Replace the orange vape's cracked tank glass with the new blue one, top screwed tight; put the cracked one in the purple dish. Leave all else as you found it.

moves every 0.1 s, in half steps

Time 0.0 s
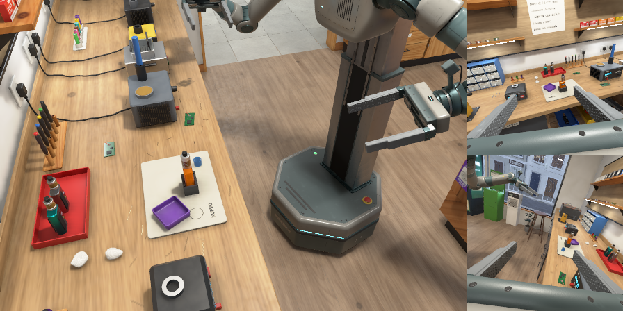C544 R478657573529527408407487467128e509696670 L567646417404528494493499600128e700658460

R500498502 L500498502
Le492512499
Le482532501
Le470550503
Le464558505
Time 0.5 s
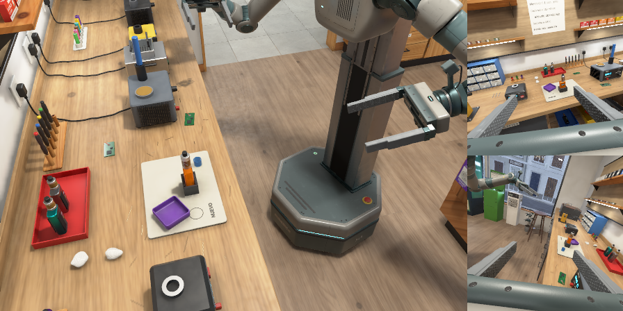C544 R477657573529527408407487467128e509696670 L566646417404528494493499600128e698663460

L503498504e460560505
Le456560504
Le452558503
Le450556503
Le445554502
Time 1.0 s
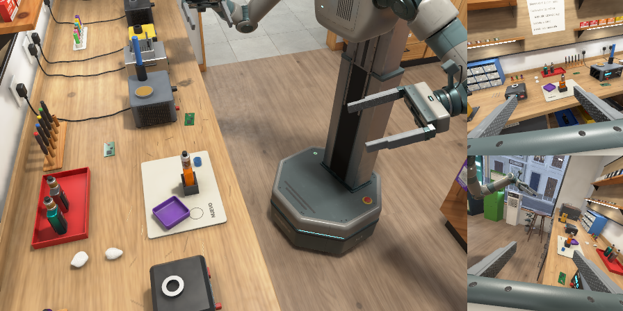C544 R477657573529527408407487467128e509696670 L567646417404528494493499600128e688676461

Le445550502
hold
hold
hold
hold
B501501500
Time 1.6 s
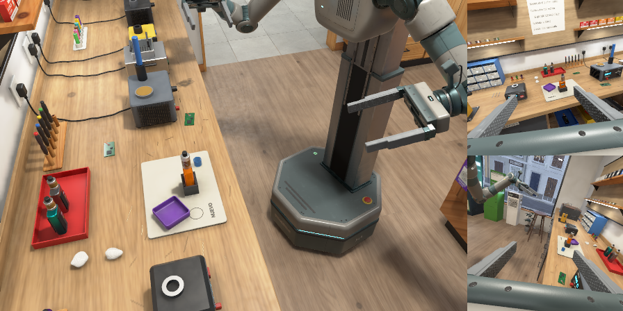C544 R477657573529527408407487467128e509696670 L567646417404528494493499600128e681683462

B506508500
L500498500 B515519500
B525530500
R502500487 B532539500
B535544500
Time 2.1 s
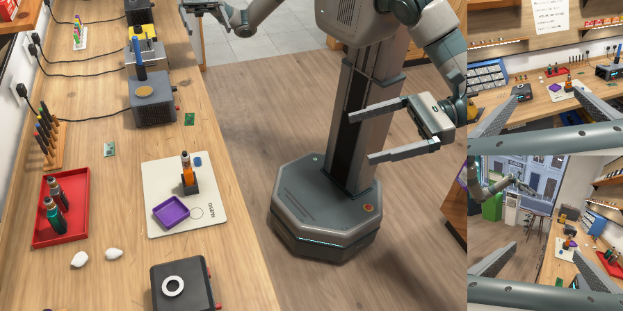C544 R475656559529527408406487467128e507696655 L564645403404528493493500600128e679683447

B534544500
B530538500
B524529500
B515518500
hold
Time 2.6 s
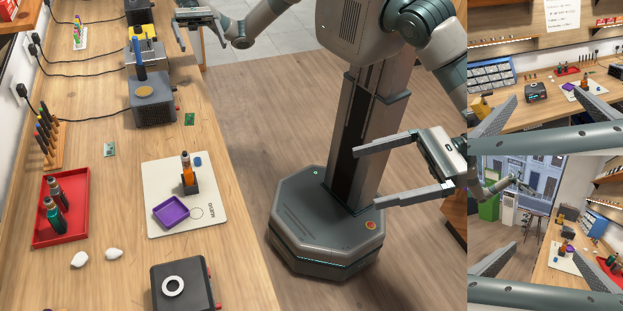C544 R472657534529527408407487467128e504696633 L561646378404528494493499600128e676683423

hold
hold
hold
hold
hold
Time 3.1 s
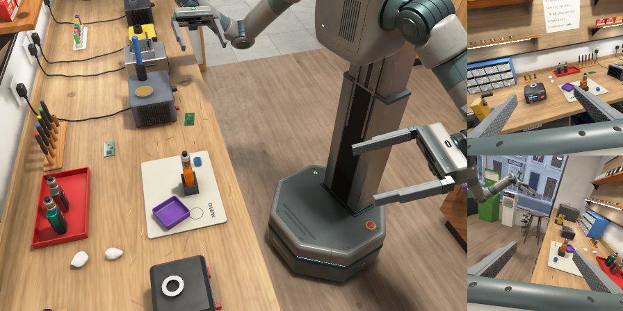C544 R472657535529527408407487467128e504696633 L561646379404528494493499600128e676683424

hold
hold
hold
hold
hold
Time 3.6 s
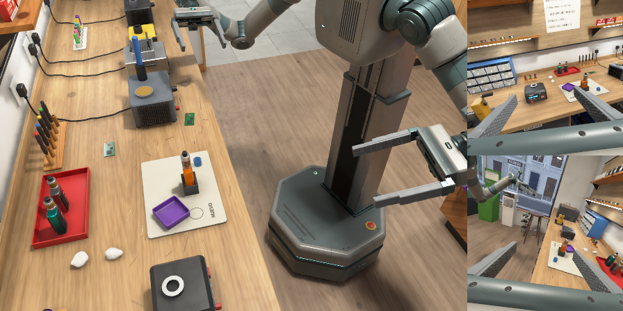C544 R472657535529527408407487467128e504696632 L561646379404528494493499600128e676683423

hold
L491502508497502496500
L477506518497506492492
L453514533493512485500
L431522547490516477486
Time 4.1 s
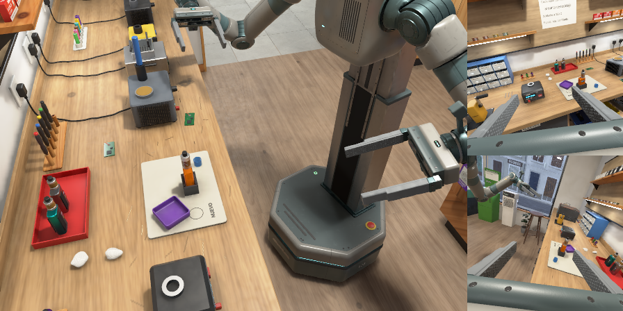C544 R472657535529527408407487467128e504696632 L556648382406533497498502600112e675680420

L413530559486520470500
L406534564484522468492
L410532561484522468500
L419528558487522472500
L430524552489518474493
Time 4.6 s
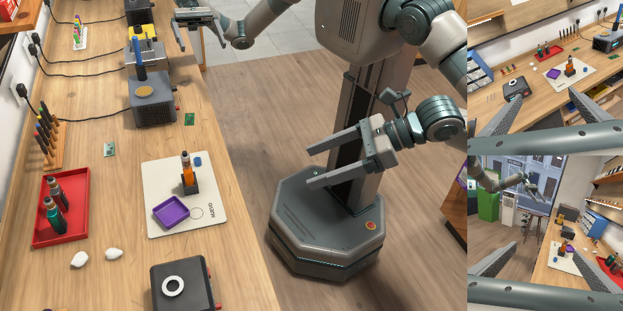C544 R472657535529527408407487467128e504696632 L537654394415553506514511598105e668659401

L443522541490516479500
L453518533491512483500
L459516530493512485500e427488467
L459514530493510485492e404528477
L448516536492514481500e373568485
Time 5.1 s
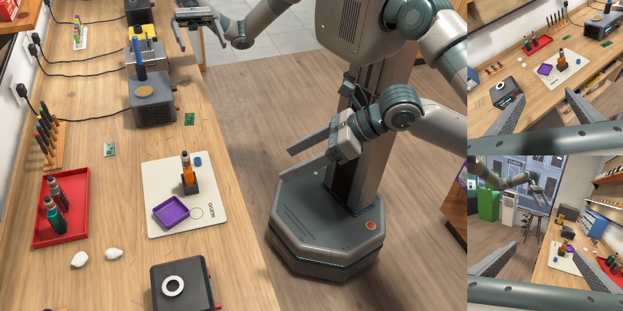C544 R472657535529527408407487467128e504696632 L525660402426566511526515595090e654648390

L437520542490516477500e338580493
L424524551487518474493e318566497
L413528557484520470500
L408530562484524468492
L406530564484524466500
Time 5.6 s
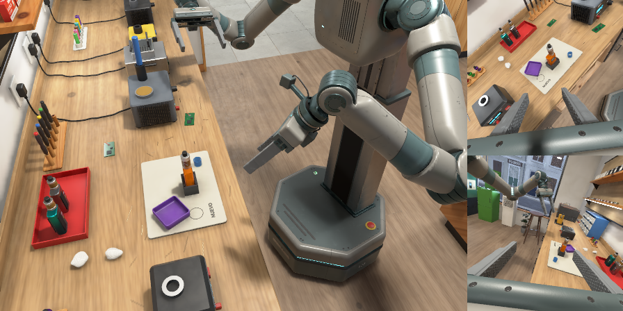C544 R472657535529527408407487467128e504696633 L506666413444582514545516588075e616660389

L404530564484524466493
L404530564481524465500e327458524
L404530562483524464492e340436525
L405528560484524466500e351418530
L407528558484524466493e355416541
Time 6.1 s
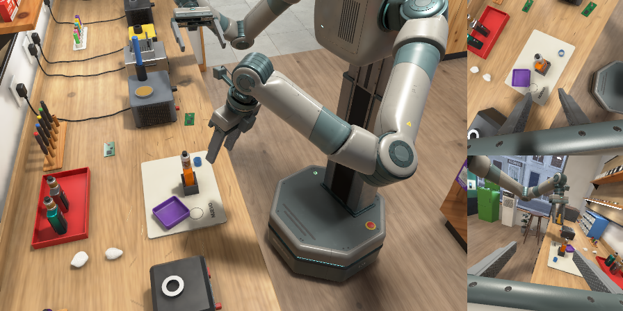C544 R472657535529527408407487467128e504696633 L484674427471595511564511576052e579649394

L407528558484524466500e358414555
L409528557484524468493e357418571
L412526553484522470500e365432586
L423522547487520474500e384444588
L443516535490514481500e412460575
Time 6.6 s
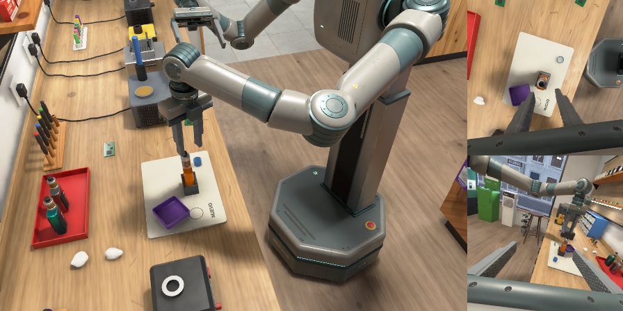C544 R472657535529527408406487467128e504696633 L464680438497600502578501563046e548632409

L466510523494510489500
L486504511
hold
hold
L502500500
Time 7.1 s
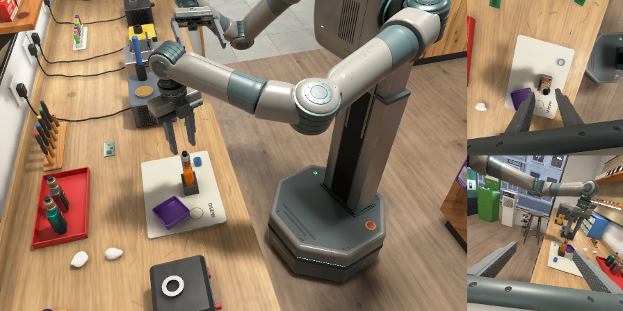C544 R472657535529527408407487467128e504696633 L461680440500600500580500560046e541629416

hold
L502502502
L502510502
L504522499
L504536499
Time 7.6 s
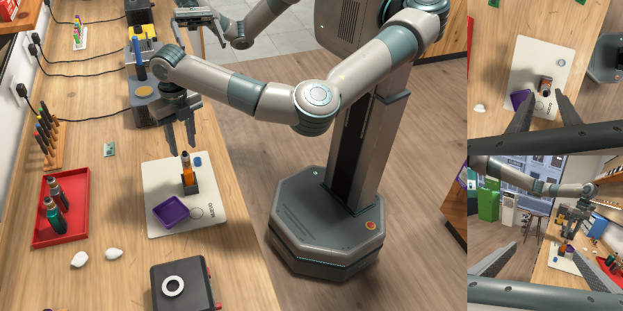C544 R472657535529527408407487467128e504696633 L461683441500600500580500560046e541630416

L504542499
L504540499
L504530499
L504516499
hold
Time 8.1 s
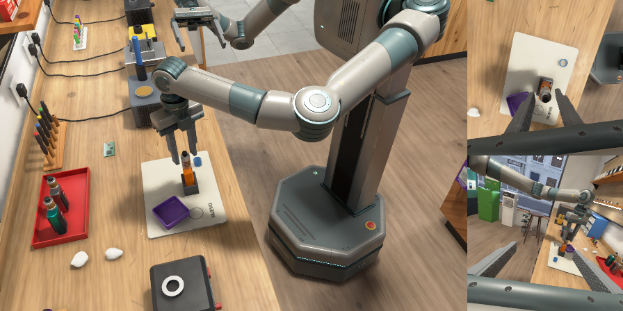C544 R472657535529527408407487467128e504696633 L461690441500600500580500560046e542634416

hold
L502498500500500500460
L502498500500500500460
L502498500500500500471
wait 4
L504498499
L506496499
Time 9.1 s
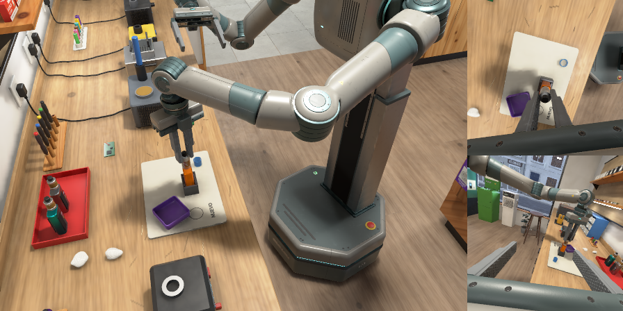C544 R472657535529527408407487467128e504696633 L460691441500600500580500560024e542634416

hold
hold
hold
L504496499500494500500
L504496499500486500500
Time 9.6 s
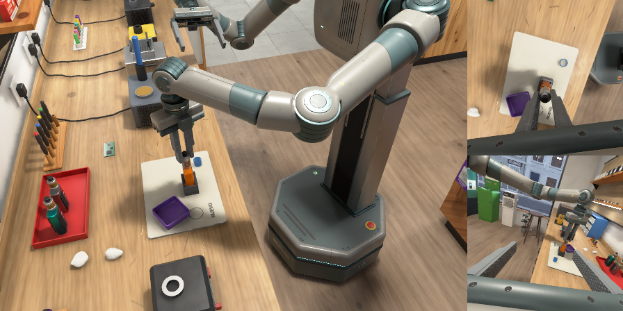C544 R472657535529527408407487467128e504696633 L461691440500600500579500561024e542634416

L504496499500476500500
L506496499500466500500
L506496499500448500500
L504496499500432498500
L504498499500410498500
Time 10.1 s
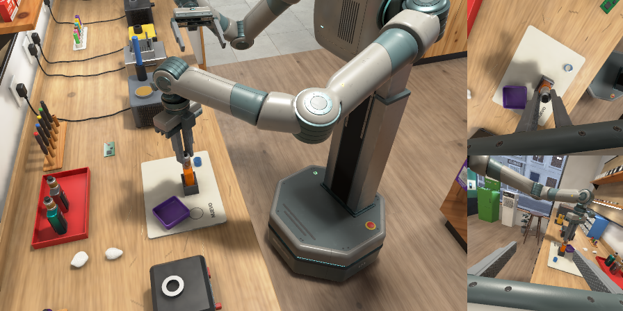C544 R472657535529527408407487467128e504696633 L461690440499600500557500582024e542635416

L504498501500394500500
L504496501500384500500
L504496501500382500500e495502507
L504496499500380500500
L504496499500380500500
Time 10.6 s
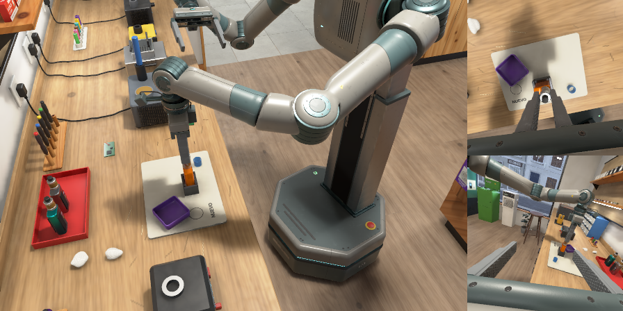C544 R472657535529527408407487467128e504696633 L461690440500600500475500597024e542637417

L504496499500378500500e495506507
L504496501500380500500e494492503
L504496499500380500500
L504496499500380500500
L504498499500378500500e495498505
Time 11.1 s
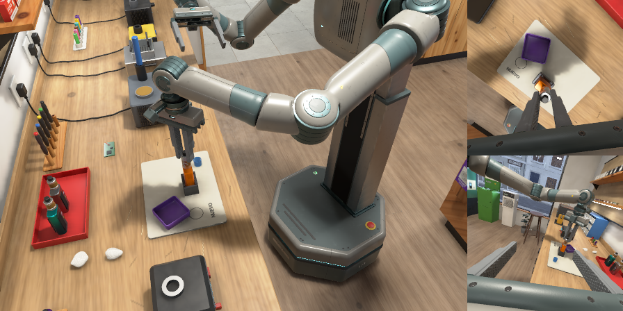C544 R472657535529527408407487467128e504696633 L461690440500600500407500538024e542637417

L504498499500378500500e496490501
L504496499500380500500
L504496499500380500500
L502496500500380500500
L502496500500386500500
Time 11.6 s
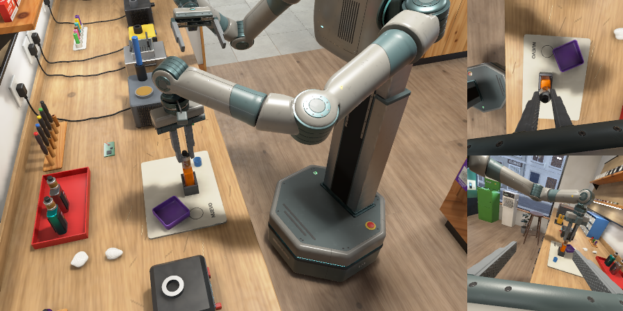C544 R472657535529527408407487467128e504696633 L461690440500600500414500448024e542638417

L504496499500420500500
hold
hold
hold
hold
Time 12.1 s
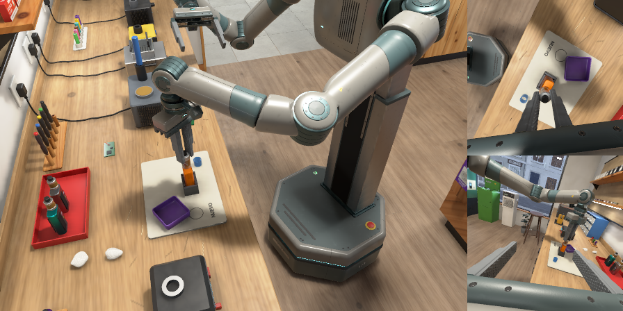C544 R472657535529527408407487467128e504696633 L461690440500600500437500422024e542639418

L504498499500500500510
L504498499500500500509
hold
L502498500
L502498500500524500500
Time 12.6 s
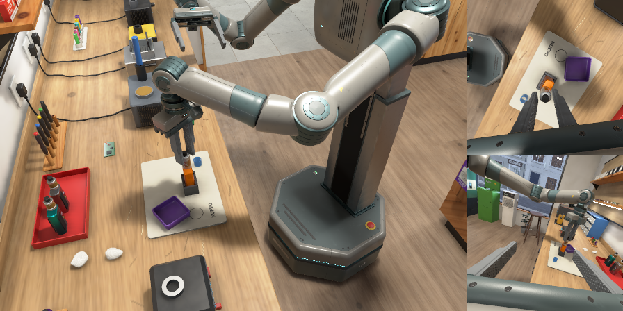C544 R472657535529527408407487467128e504696633 L461690440500600500437500422033e542639418

L502498500500568500500
L504498499500606500500
L504498499500626500500
L504498501500630500500
L502496502500632502500
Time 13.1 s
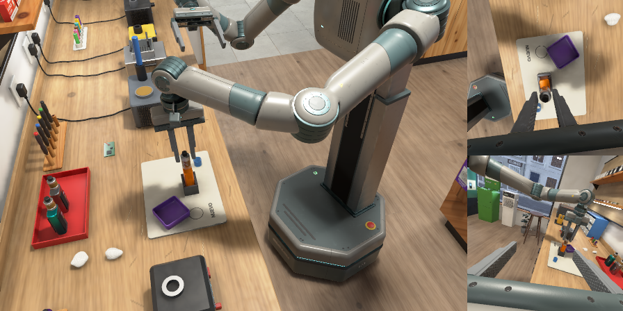C544 R472657535529527408407487467128e504696633 L461690440501600499401501484033e542636417

L504496499500632502500
L504498499500634500500
L504498499500634500500
L502498500500632500500
L504498499502632500500
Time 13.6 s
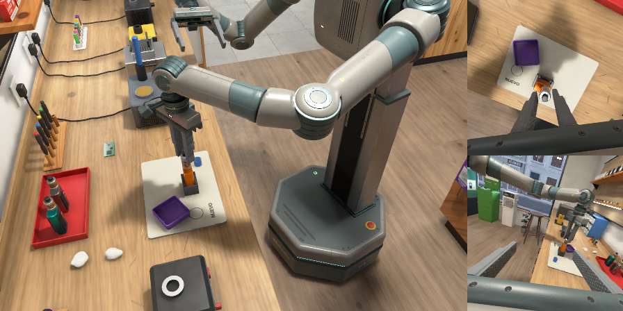C544 R472657535529527408407487467128e504696633 L461690440500600499435501576033e542632415

L504498499502632500500
L504498497500632500500
L502498500500632500500
L502498500500632500500
L502498500500634500500
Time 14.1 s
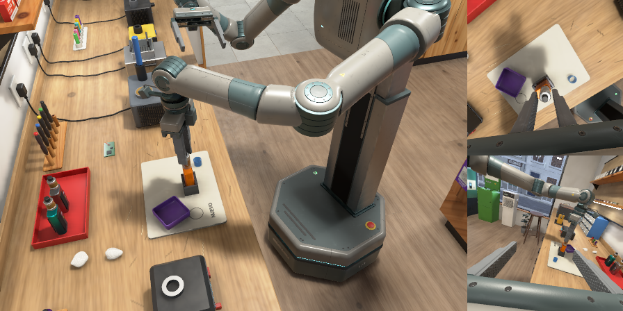C544 R472657535529527408407487467128e504696633 L461690440500600500530500595033e542629415

L504498499500634500500
L504498499500634502500
L504496499502632502500
L504498499502632500500
L504498501500632500500
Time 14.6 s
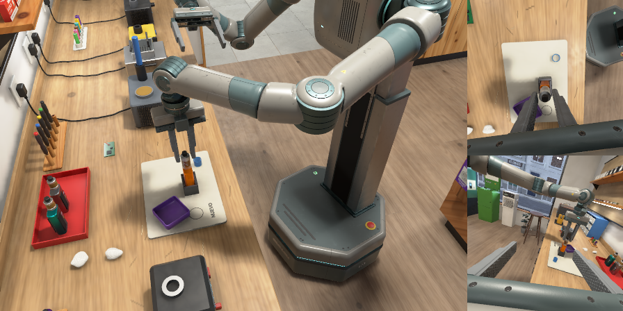C544 R472657535529527408407487467128e504696633 L461690440500600500597500523033e542626414

L502498502500632500500
L502498500500632500500
L504498499500632500500
L504498499500634500500
L504496499500634500500
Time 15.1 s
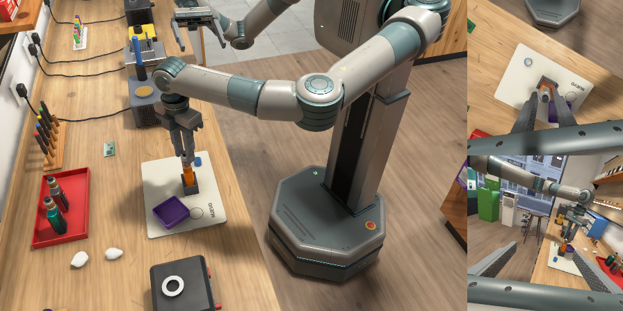C544 R472657535529527408407487467128e504696633 L461690441500600500571500429033e542624414

L504498499500632500500
L502498500500632500500
L502498500500608500500
L502498500500566500500
L504498499
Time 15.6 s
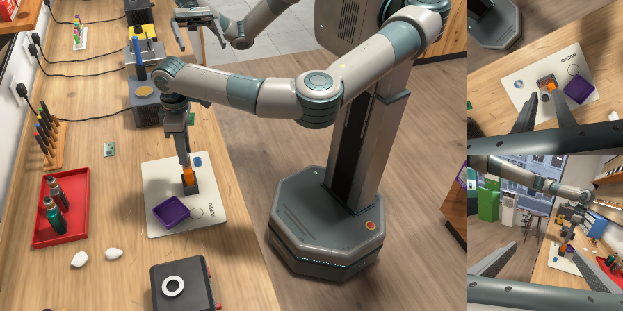C544 R472657535529527408407487467128e504696633 L461690440501600500491500400033e542623414

hold
L504498499500500502467
hold
hold
hold
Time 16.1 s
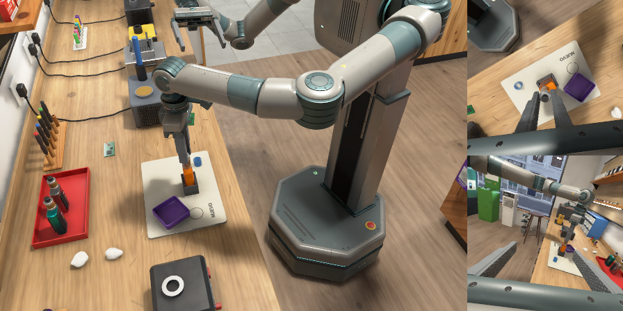C544 R472657535529527408407487467128e504696633 L461690440500600500488500401024e542623414

L502498500500476500500
L502498500500432500500
L504498499500394500500e497512505
L504498499500376500500
L504498499500370500500
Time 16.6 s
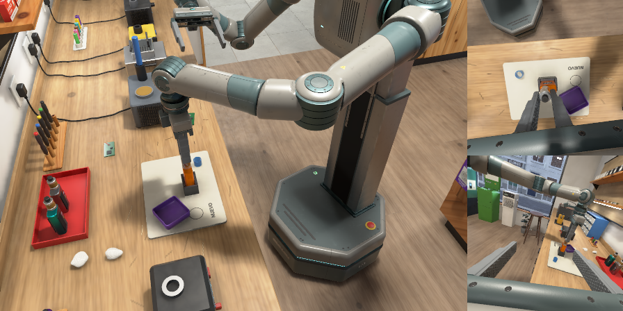C544 R472657535529527408407487467128e504696633 L461690440500600500540500408024e542624414

L504498499500370500500
L504498499500368500500
L504498499500368500500
L504498499500368500500
L504498499500370500500
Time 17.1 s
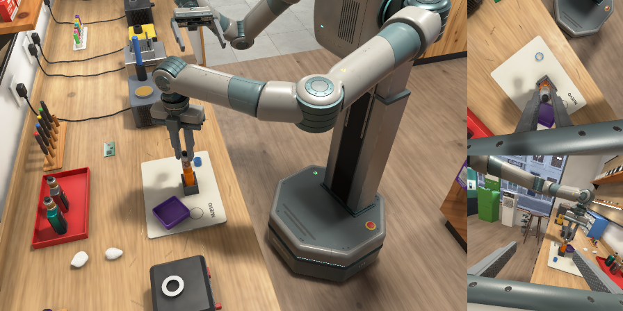C544 R472657535529527408407487467128e504696633 L461690440500600500599500485024e542626414

L504498499500370500500
L504498499500370500500
L504498499500368500500
L504498499500368500500e494518509
L504498499502368500500
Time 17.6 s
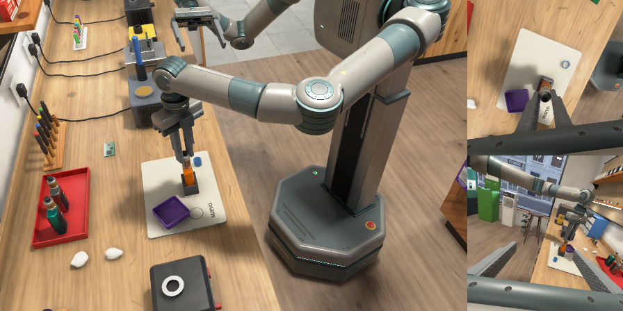C544 R472657535529527408407487467128e504696633 L461690440500600500565501576024e542628414

L504498499502370500500
L504498501500370500500
L504498501500368500500
L504498501500368500500
L504498499500368500500
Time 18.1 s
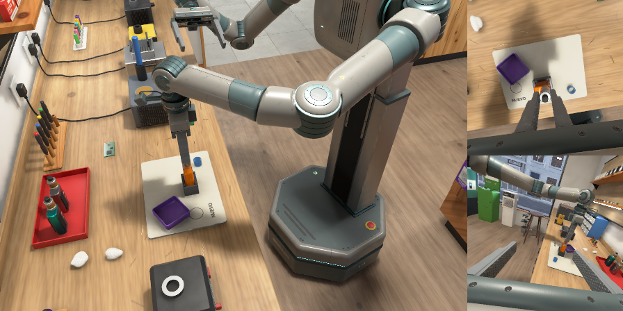C544 R472657535529527408407487467128e504696633 L461690440500600499470501596024e542631415

L504498499500370500500
L504498499500370500500
L504498499500368500500
L504498499500368500500
L504498499500368500500
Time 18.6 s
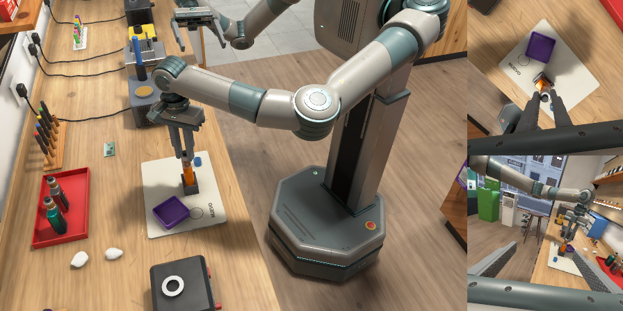C544 R472657535529527408407487467128e504696633 L461690440500600500403500526024e542633416

L504498499500370500500
L502498500500370500500
L504498499500368500500e494524513
L504498499500388500500
L504498501500424500500
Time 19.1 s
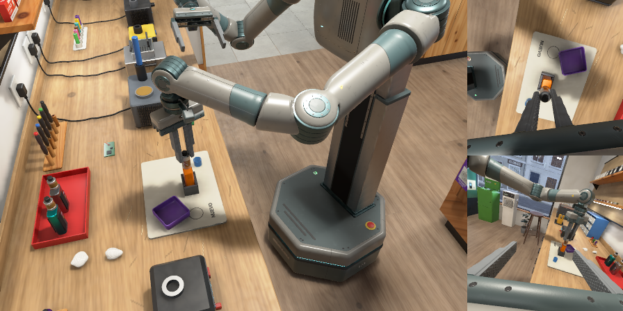C544 R472657535529527408407487467128e504696633 L461690440500600500425500434024e542638417

L504498501500460500510
L504498499500484500509
hold
L502498500
hold
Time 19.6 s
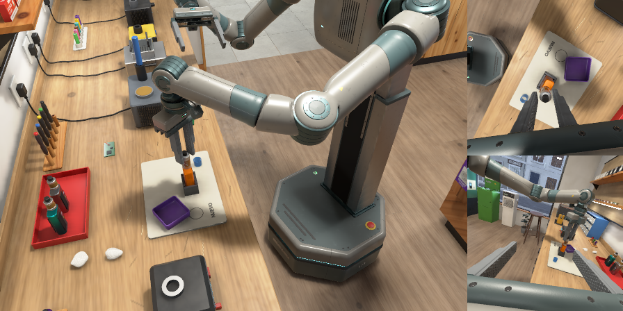C544 R472657535529527408407487467128e504696633 L461690440500600500438500422033e542639418

hold
hold
L504498499500546500500
L504498499500590500500
L504496497500624500500
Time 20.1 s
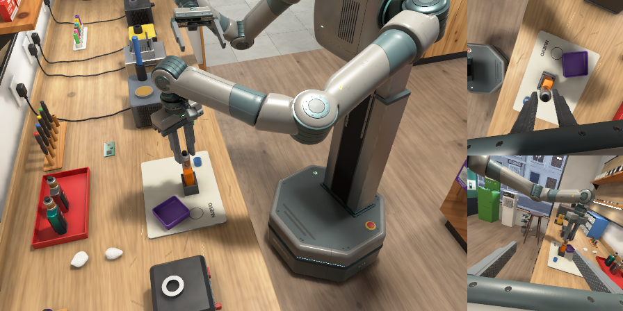C544 R472657535529527408407487467128e504696633 L461690441501600500427500432033e541637417

L504498499500630500500
L504498499500632502500
L502498500500632502500
L504498499500634500500
L504498499500634500500
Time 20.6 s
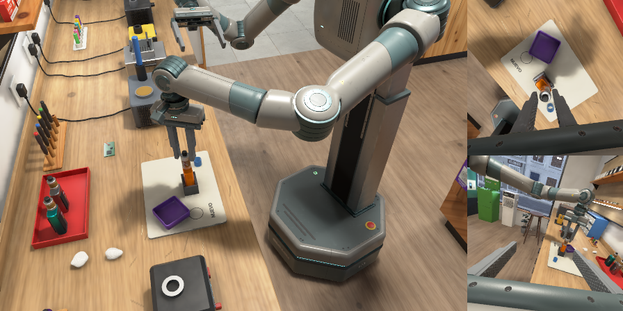C544 R472657535529527408407487467128e504696633 L461690440500600500406500534033e542633416

L502496500500632500500
L504498499500632500500
L502498500502632500500
L504498499500632500500
L504496499500632500500
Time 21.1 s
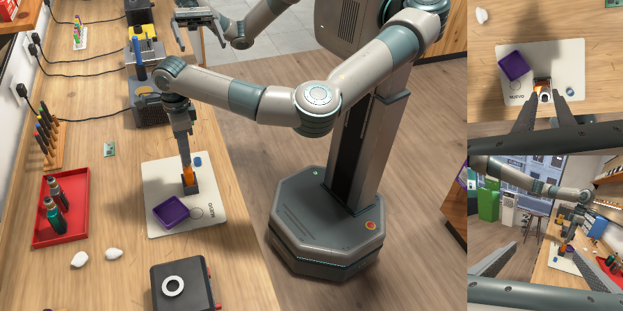C544 R472657535529527408407487467128e504696633 L461690440500600500480500598033e542630415

L504498499500634500500
L502498500502634500500
L502498500502632500500
L504498499500632500500
L504498499500632502500
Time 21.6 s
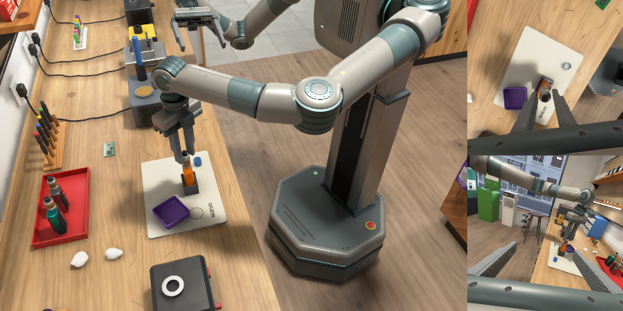C544 R472657535529527408407487467128e504696633 L461690440500600500573500568033e542627414

L504498499500634502500
L504498499500632500500
L502498500500632500500
L502498500500632500500
L502498500500634500500
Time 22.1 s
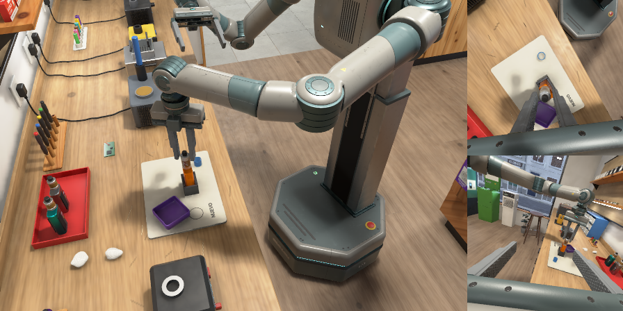C544 R472657535529527408407487467128e504696633 L461690440500600500596500473033e542625414

L504496499500634500500
L504496499500632500500
L504498499500632500500
L504500499500632500500
L504498499500626500500
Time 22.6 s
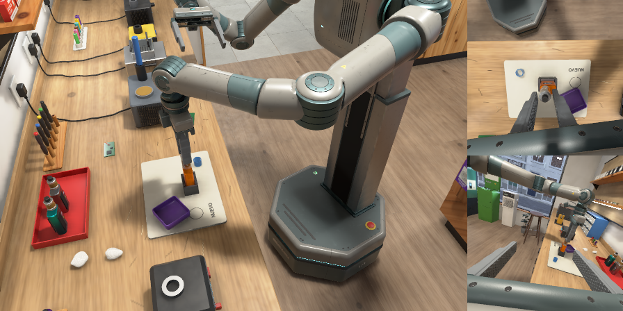C544 R472657535529527408407487467128e504696633 L461690440500600500527500404033e542623414

L504498501500588500500
L502498502500544500500
hold
L502498500500502500467
hold
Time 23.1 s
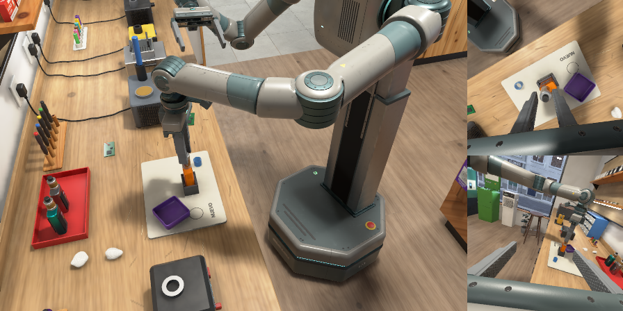C544 R472657535529527408407487467128e504696633 L461690441500600500488500401024e542623414

hold
hold
L504498499500492500500
L504498499500454500500
L504498499500412500500
L504496499500382500500e497514505
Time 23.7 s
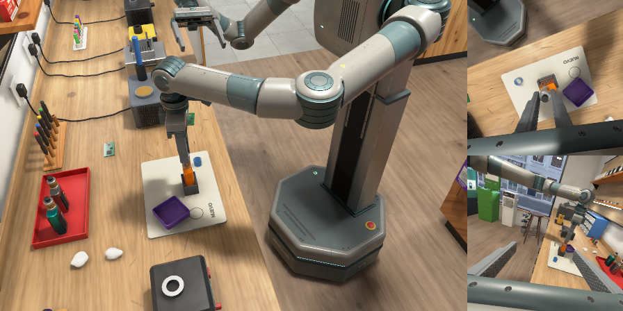C544 R472657535529527408407487467128e504696633 L461690441500600501512501401025e542623414

L504496499500372500500
L504498499500370500500
L504496499500370500500
L504496499500370500500
L504496499500368500500
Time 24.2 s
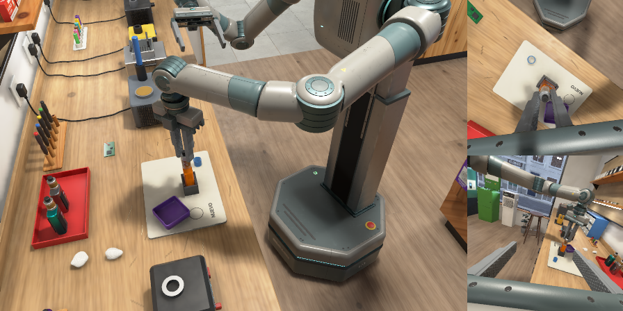C544 R472657535529527408407487467128e504696633 L461690441500600500590501456025e542625414

L504496499500368498500
L504498499500368498500
L504498499500370500500
L504498499500370500500
L504496499500368500500
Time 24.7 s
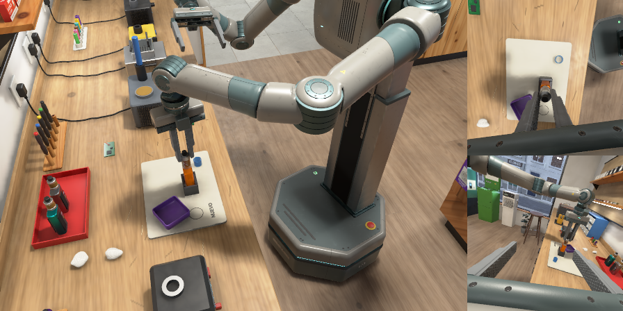C544 R472657535529527408407487467128e504696633 L461690440500600500585500552025e542627414

L504496499500368500500
L504496499500368500500
L504496499500370500500
L504496501500370500500
L504496501500368500500e496516509
